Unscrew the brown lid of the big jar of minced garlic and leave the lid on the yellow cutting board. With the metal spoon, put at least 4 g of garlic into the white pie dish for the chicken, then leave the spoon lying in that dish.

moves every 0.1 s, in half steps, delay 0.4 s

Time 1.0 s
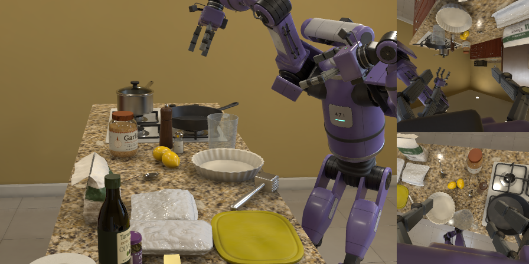C516 R502563743469592476488521597128e560518684 L583564627430543557448523418128e673607598

hold
R500508498e493512496 L500508498e510502498
R497522497e481536490 L498524499502500500500e521508495
R497538497502500500500e474556486 L498542499e527520491
R500548498e472562489 L500548498e527526491
R500552500e473558490 L500550500500500500500e525530494
R501542504e478548495 L502540501e519526495
R501534504e483542498 L502532501e515522494
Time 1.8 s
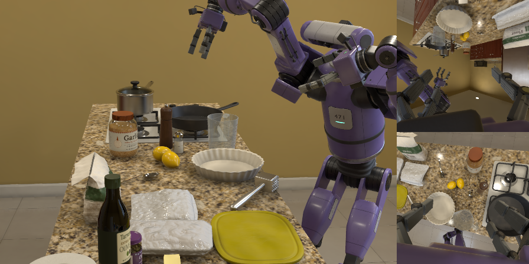C516 R502567742469592476488521597128e558521683 L582568627430543557448524418128e676608597

R502530501e485540500 L500528502e513520493
R502520501498500500500e488536501 L500518502498500500500e508512492
Re493518504 Le509500496
R500498502
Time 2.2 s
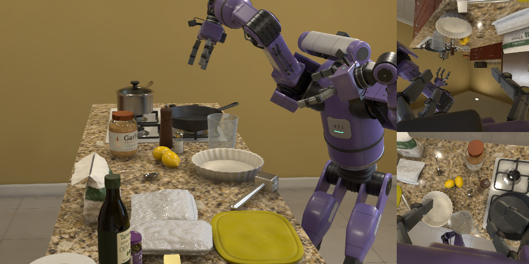C516 R502577742469592477488520597128e553534680 L582578627430543557448524418128e681614596

L502498500
hold
hold
R500502500
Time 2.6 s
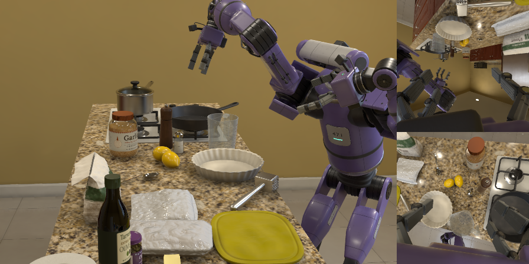C516 R502581743469592476488521597128e550542680 L582581627430543556448523418128e683617594

R504502507500506498500
R509500518501514496500
R517500533502526493500
R524498545504538491500e468520504
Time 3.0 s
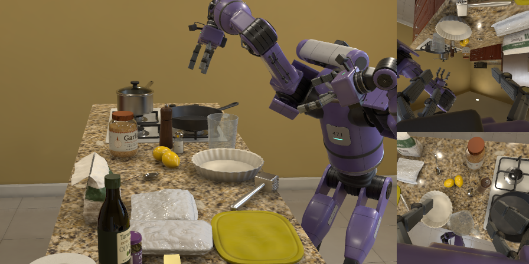C516 R502581743469592476488521597128e550541680 L582581627430543557448523418128e683616594

R535496557503550489500e455528510
R546494565505560486500e452530512
R559488568507570486500e450534515
R571482566508582490500e445540520
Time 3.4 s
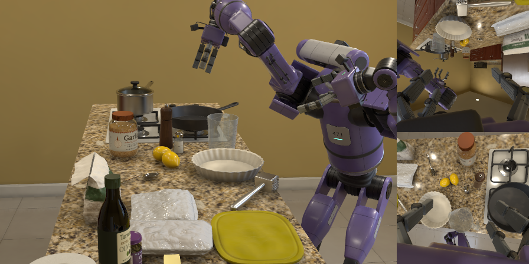C516 R505581748469593482504521598128e548542681 L583581627430543557448523418128e683616594

R584478561508592492500e438548524 L500500500
R593470550511602495500e436552531
R602466536515610500500e435556537
R608464518516614506500e435558544
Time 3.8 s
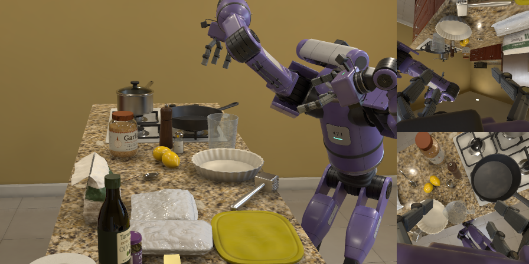C516 R517578763473596500552515584128e538549684 L583581627430543557448523418128e684616594

R609464497520618513500
R605466475524620521500
R595472453528620528500
R587478436533614533500
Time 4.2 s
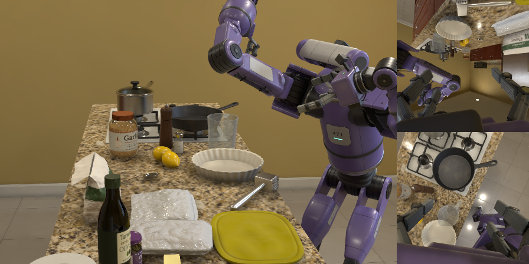C516 R541570772486595530599511510128e521562693 L583581627430543556448523418128e684616594

R581486423535606530500
R577494412534596526500e467536564
R568504402533586525500e469530566
R554518397533580523500e477524564
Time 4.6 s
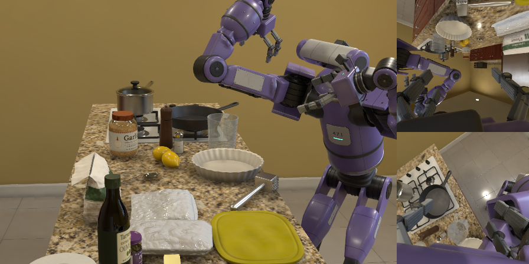C516 R561564765502586552573534441128e512572702 L583581627430543556448523418128e684616594

R540532397531576523500e481522561
R524542401529570526500e485516555
R512552408529564526500e489512554
R506562418528560528500e490512550
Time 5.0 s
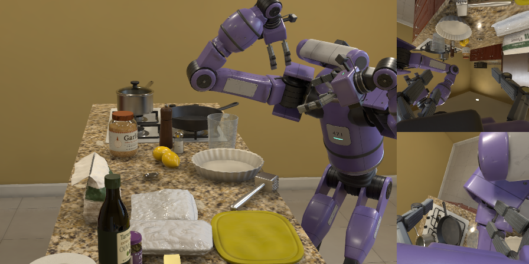C516 R576564744526572564511564424128e504580716 L583581627430543556448523418128e684616594

R504570427523558531500e493506545
R503574437517552535500e497496536
R504568450513546534500e500494523
R503556462508538531500
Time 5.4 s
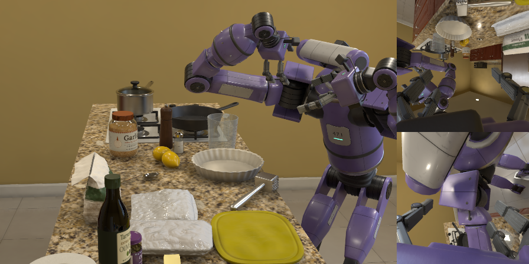C516 R581576721547562562457578455128e501585730 L582581627430543557448523418128e684616594

R501544471504528524500
R501532481500520516500
R501518489499512511500
R499506496
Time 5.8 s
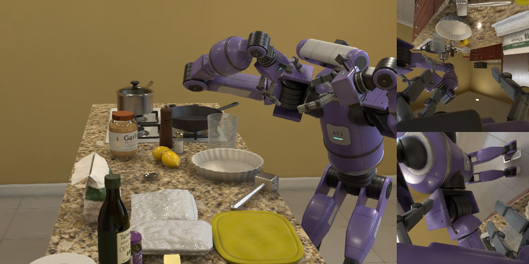C516 R581589710552567554430569482128e500585734 L583581627430543556448523418128e684616594

hold
hold
R494500500499504502500 L498500500
R487502499500506506500 L494500501498500500500
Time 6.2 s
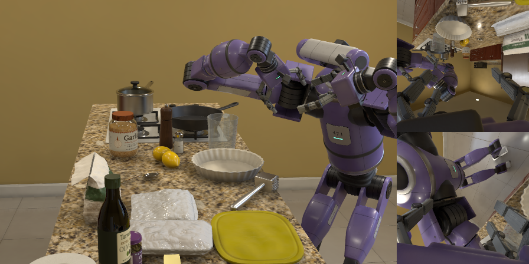C516 R581595707550571549421561493128e500585736 L582581627430543557448523418128e684616594

R479504497499512513500 L488500503494502501500
R467506494497518519500 L484500502492502502500
R459508494496522524500 L482500501490502502500
R455508495496524526500 L480502503490502501500
R455508495496524526500 L480500503490502501500
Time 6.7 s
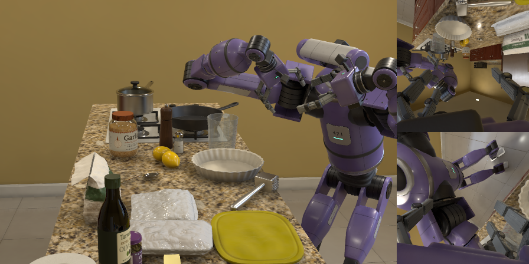C516 R580596707550573547419559494128e500584738 L582581628430543556448523418128e683616594

R453510495497524528500 L480500503488502501500
R455510495495524528500 L480502503488502501500
R455508495494524526500 L480500501490504502500
R453506494496526526500 L480500501490504502500
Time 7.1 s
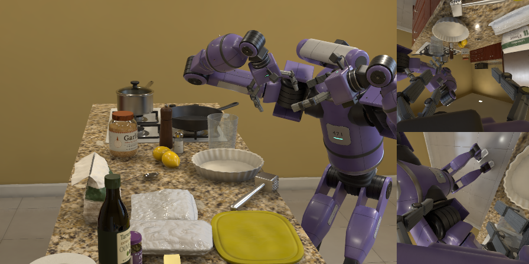C516 R571597705544582538411544507128e501580746 L578581628430546554446516417128e679614593

R453508494497526528500 L480502501490502501500
R453508494495524528500 L480502503490502501500
R453508495495524528500 L480500503488502503500
R455508495496524526500 L480500503488502503500
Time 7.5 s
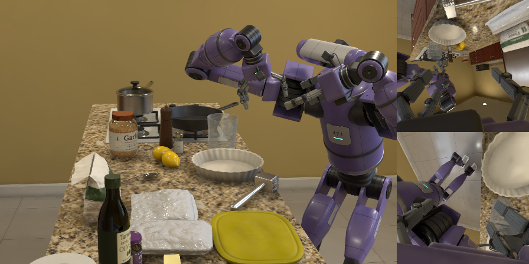C516 R561599704532591527406526524128e502577754 L573582629431550552444509418128e674612592

R455508495496524526500e509486520 L480500501490502501500
R453508494497524528500e512476524 L480500501490502501500
R453508495495524528500e512480522 L480500503490502502500
R453506495495524528500e511480520 L480500503490502502500
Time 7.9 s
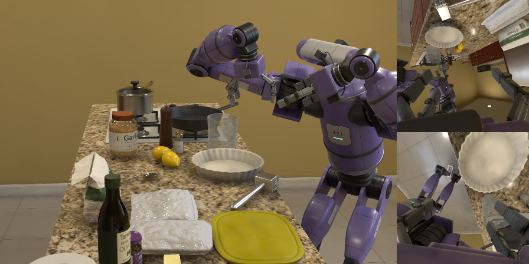C516 R550601703517597520410507542128e504575759 L569582629431554549442501418128e669610592

R453506495496526526500e509484518 L478500502488502501500
R453506494494524526500e507488513 L480500501488502501500
R453508495495524528500e508486506 L480502501490502501500
R455508495497524528500e506484507 L480500503490502502500
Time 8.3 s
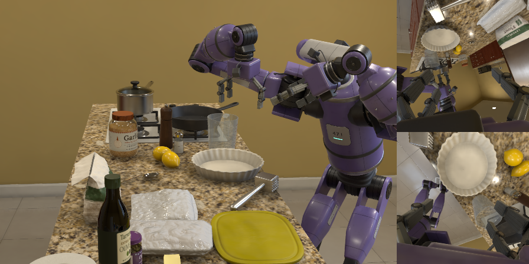C516 R540603702500599515420491559128e506572764 L564582630432557546441494420128e664608591

R455506495496524526500e507484504 L480500503490502502500
R453506495494524526500e507486502 L480500503490502501500
R451506496495524528500e504488501 L480500501488502501500
R450508498497526528500e502488501 L480500501488502501500
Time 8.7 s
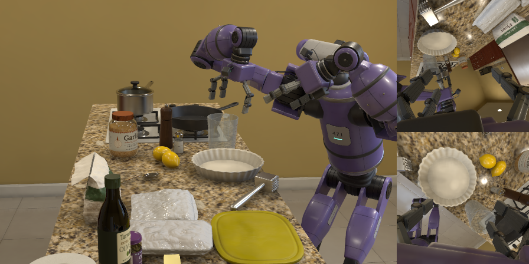C516 R528605701481597514438477575128e508567767 L559582630432560542439486422128e658605591

R449508501496526526500e504490501 L480502503490502501500
R443508504494524526500e505492505 L480500503490502502500
R440508507495524528500e504494507 L478500504490502502500
R438508510494526526500e503496503 L478500504490502502500
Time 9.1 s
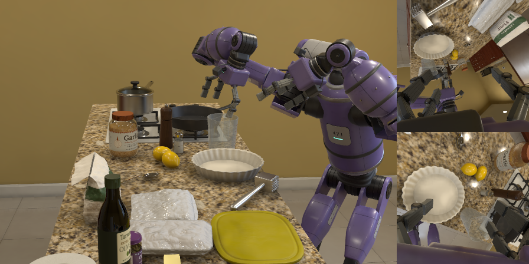C516 R519606700466593516457470585128e509565767 L555582631432562538438479424128e655603592

R438508510494526526500e500500502 L480502501490502501500
R438508510496524526500e500498500 L480500501490502501500
R438508510496524526500e499498496 L480502503488502501500
R437506510494526526500e499498490 L480500503488504503500
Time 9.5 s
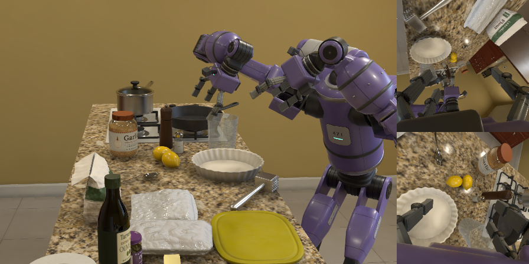C516 R506608701452585522481466592128e510563768 L550582631432565535437473427128e650601592

R438508510496526526500 L480498501490504502500
R438508510496524526500 L480500501490502501500
R438510510495524528500 L480500501490502501500
R438510510494526526500 L478500504488502503500
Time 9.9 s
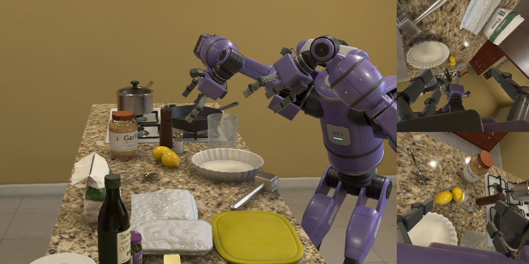C516 R492610703441575530507468595128e510563767 L546583632432567530436466431128e646598593

R438508510496526526500 L480502503490502502500
R438508510496524526500 L480500501490502501500
R440508509496524526500 L480500501490502501500
R440510509496524526500 L480500503490502502500
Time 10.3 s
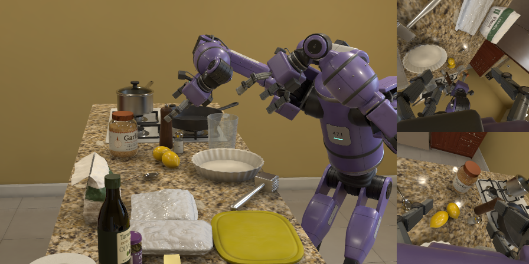C516 R478611706434564540532475592128e509563764 L541582632432568527435460436128e642596594

R441514511496524526500 L480500503488502503500
R444522514498518523500 L480500501488502501500
R448532522502514522500e494508477 L480502501490502501500
R456540524507508519500 L480500503490502502500
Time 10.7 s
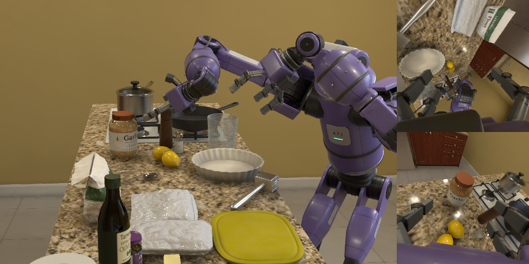C516 R464613708432552552554487583128e508564759 L536583633432570522434454440128e638594595

R467540523510502514500 L484500502492502502500
R478534518506500509500 L490500501494502501500
R487522514503500505500 L494500501
R495510505502498501500
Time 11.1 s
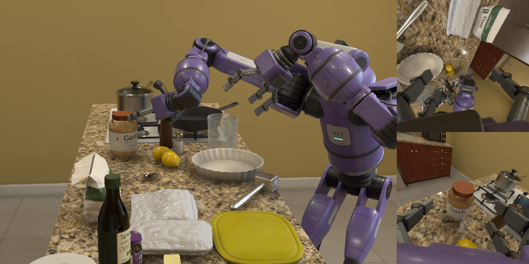C516 R451618712433540562567499574128e506565752 L532583633431571518433449446128e634592597

L500500500
hold
hold
hold
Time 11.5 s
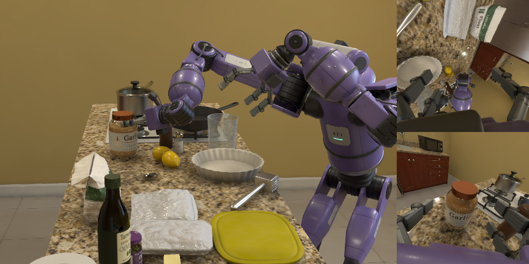C516 R445625716431531565569500573128e505568750 L529583634431571515433445449128e632592597

R495506505
R490514511
R482526517502500501500
R473536523503500503500
R468540527
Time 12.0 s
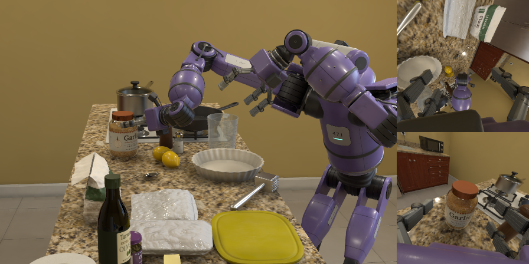C516 R445625716430531565568500573128e504569750 L529583634431570515433445449128e632592597

R466540529502500501500
R469534531e494522510
R470530528
R472526528
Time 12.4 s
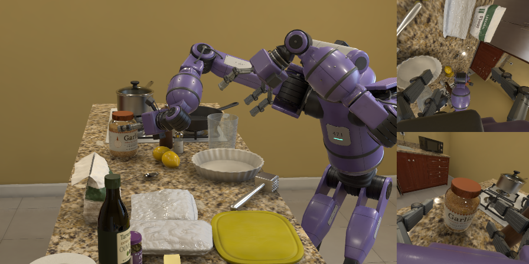C516 R441631720430529565568500573128e504571750 L529583634431570515433445449128e632592597

R475520523
R482516517e499512511
R488510511e499512511
R493506506e500508506
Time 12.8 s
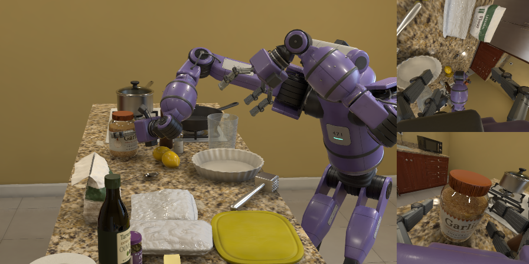C516 R433639727430528566568500573128e503576752 L529583634431570515433445449128e632591597

R497502503
R500500500500500502500
hold
hold
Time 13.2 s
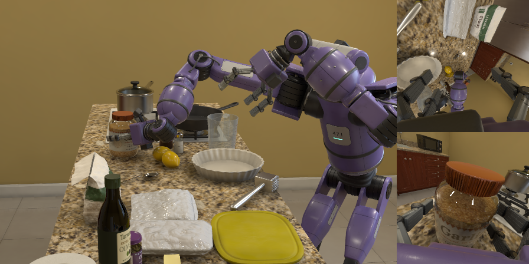C516 R430642730430528566568500573128e502578753 L529583634431570515433445449128e632592597

R500500500
R500500500500500500460
R500500500500500500460
R500500500500500500460
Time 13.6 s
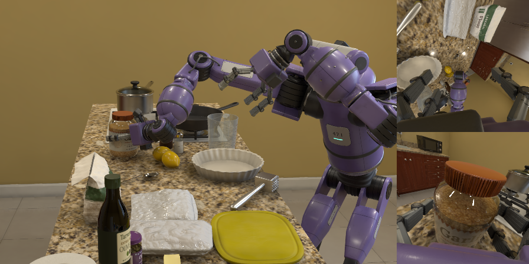C516 R430643731430527566568500573128e502578753 L529583634431570515433445449128e632592597

hold
R500500500500500500460
R500500500500500500460
R500500500500500500490
R500500500500500500490
R498500500500500500490
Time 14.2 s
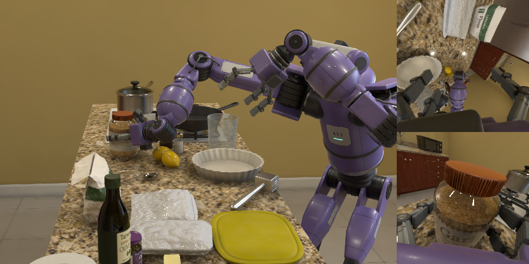C516 R430643731430527566568500573110e502578753 L529583634431570515433445449128e632592597

R498500500500500500490
R498500500500500500490
hold
hold
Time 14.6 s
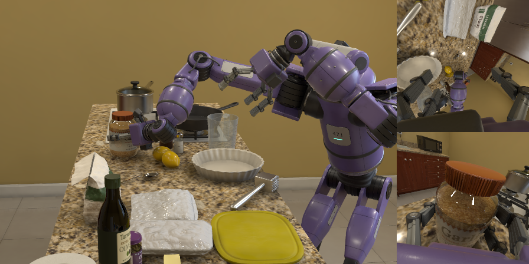C516 R430643731430527566568500573102e502578753 L529583634431570515433445449128e632592597

hold
hold
hold
hold
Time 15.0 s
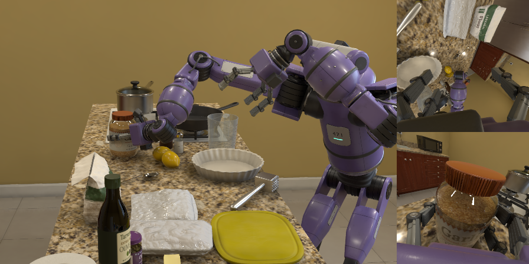C516 R430642731430527566568500573101e502578753 L529583634431570515433445449128e632592597

R498494500 L498500500498502499500
R498488500 L496500499495506497500
R501474498 L492500500493512496500
R508460490500496502500 L491500498490516494500
R518458473500492502500 L491500498490518492500
R528458458503490503500 L489500499488520493500
R536466441503484505500 L487498497488522493500
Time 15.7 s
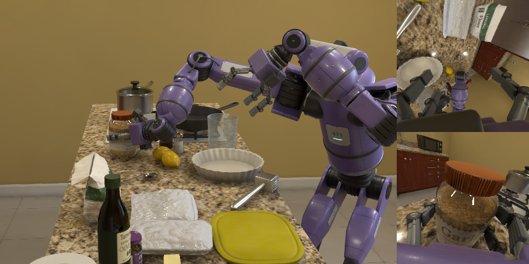C516 R429642731430527566568499573101e502578754 L528583634432572516431445453128e631591598

R542474429505480505500 L489500497488522493500
R545478425505480505500e498488469 L489500497486520493500
R546478422506478507500e499486463 L487500499485520491472
R547478424506478507500e499488465 L487498499487522491500
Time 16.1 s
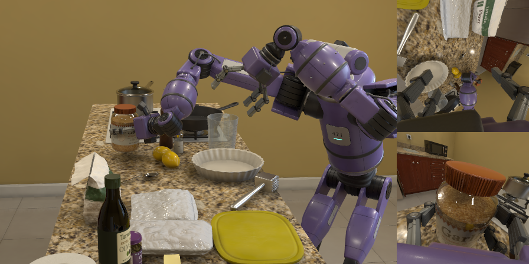C516 R435633722423525559561500579101e503576755 L525583633440578520420447471128e625587601

R547478426505480505500e500490461 L487502497488522493500
R545478425505478505500e501492463 L489500497488520493500
R546478422505478505500e502492458 L489500497488520493500
R545480425505478505500e503490456 L487498499486520493500
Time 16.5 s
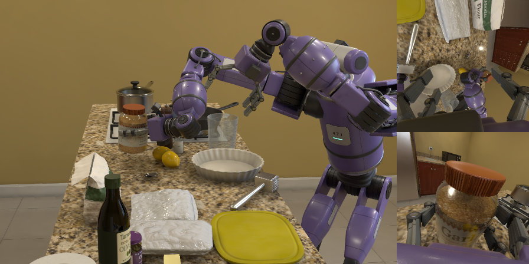C516 R443630707415520548549498587101e503574750 L522583633448583521415449489128e620583604

R545482426505478505500e505490455 L487500499486520493500
R546484428506476507500e506492457 L487498499486522493500
R545486426506474507500e506496457 L487500497486522493500
R543488427505474505500e509492454 L484500500486522495500
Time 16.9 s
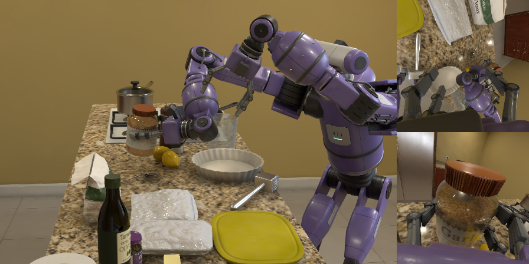C516 R453626689407515534533496594101e503572741 L519583632457588521411455508099e614579609

R544490429505476505500 L480502501487522497500
R544490429506474507500 L476502504488522501500
R544490429508474506500 L472502505488522503500
R544490429508474506500 L470502506488522503500
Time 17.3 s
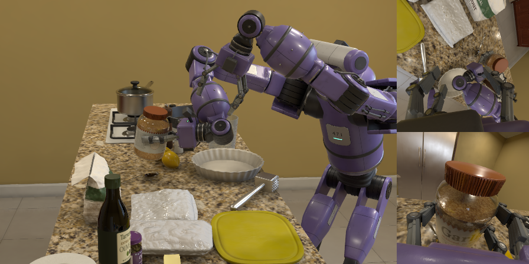C516 R463624673402510516515492599101e504570731 L515583631465592518412461528100e608574616

R546488428505474505500e516492457 L471500507488522503500
R544488431505476505500e517486461 L473500507486522503500
R541488436505478505500e517488463 L473502507486524503500
R532490448505482505500 L472502505488522503500
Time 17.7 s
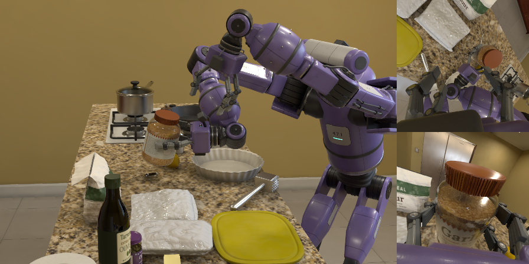C516 R472623656400505497496487599101e506569721 L509584632468593516419465547100e602570622

R524492463503486503500 L473500507489520505500
R513494480500492502500 L479502505490518502500
R506494492500496502500 L485500504494512501500
L493498504496506501500
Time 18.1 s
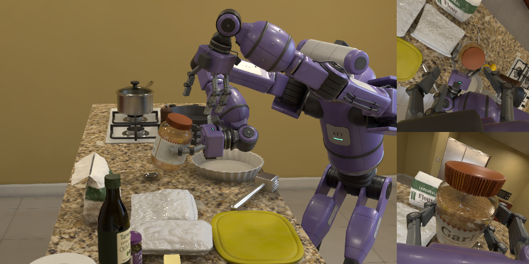C516 R482621641402502479479482596101e509567712 L502585633469594513430468564100e596567631

L499498502
hold
hold
hold
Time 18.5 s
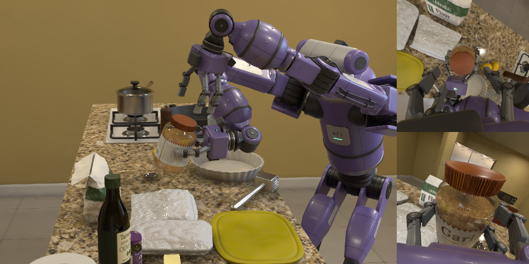C516 R484621637403501474474481595101e510567709 L498585634469594512439471573100e592565639

hold
R502494501
L502498501
R502494501
L502498501
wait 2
L499506502500500502497
L495518503500500502497
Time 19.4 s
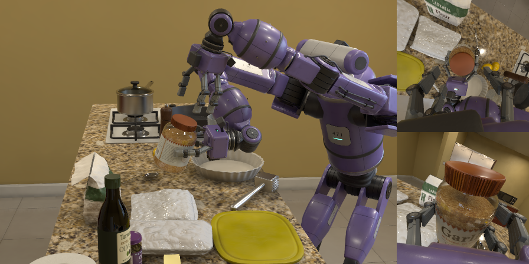C516 R484621637403501474474481595101e510567710 L498585634469595511439472574100e591564639

L491532504500500500500
L487540505500500500497
L485544506
L487542505
L491532504
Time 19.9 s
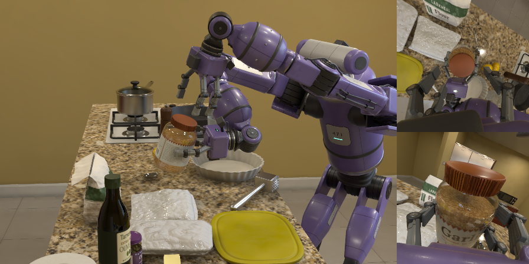C516 R484621637403501474474481595101e510567710 L497588635469594511439471574100e592566638

L495520503
L499510502
R502494501 L500502502
hold
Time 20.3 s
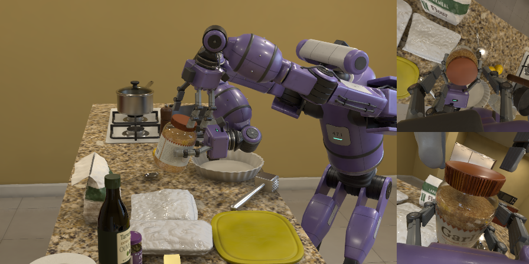C516 R484621637403501474474481595101e510567710 L493598636469594511439471574097e590572636

L500498502500500500460
L502498501500500500460
L502498501500500500460
hold
